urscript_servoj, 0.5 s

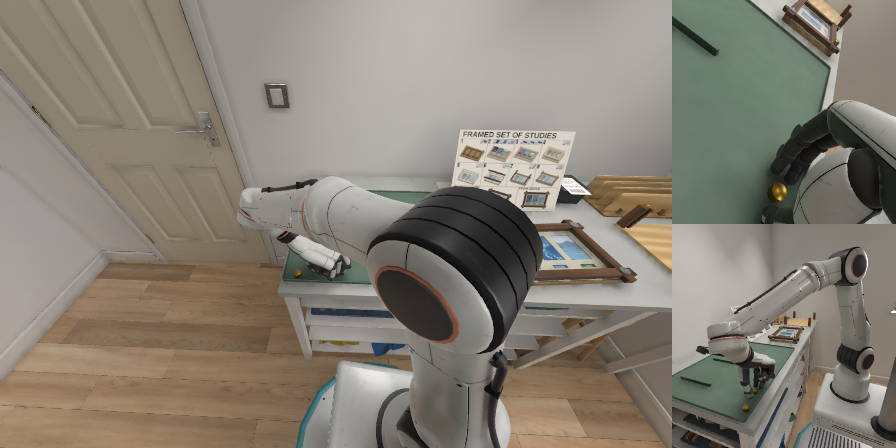R joints -52 14 107 -59 106 109, 402 258 25, 0 0 -100, 11 -99 0, 35, tips 22 39 176, 34 95 178, 9 95 178, -14 57 94, -30 55 84. Torso joints 340. Base. Camera 21 169 609, 70 10 -71, 15 -99 0
servoj([-0.9040, 0.2409, 1.8729, -1.0256, 1.8497, 1.9094])
rq_move(189)
set_thumb([0.022, 0.039, 0.176])
set_index([0.034, 0.095, 0.178])
set_middle([0.009, 0.095, 0.178])
set_ring([-0.014, 0.057, 0.094])
set_little([-0.030, 0.055, 0.084])
set_torso([0.340])
set_base([0.000, 0.000, 0.0000])

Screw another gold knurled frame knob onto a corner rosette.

servoj([-0.9052, 0.2424, 1.8723, -1.0287, 1.8548, 1.9076])
rq_move(208)
set_thumb([0.022, 0.044, 0.177])
set_index([0.034, 0.090, 0.178])
set_middle([0.009, 0.090, 0.178])
set_ring([-0.014, 0.057, 0.093])
set_base([0.000, 0.000, -0.0002])
